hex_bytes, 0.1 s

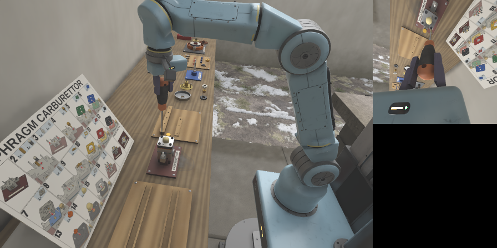R -53 300 550, 0 100 0, -83 0 -56, 31. Camera 579, 5 60 80, 100 -8 0

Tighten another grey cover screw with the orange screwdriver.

8277F48017FE80255CB1D
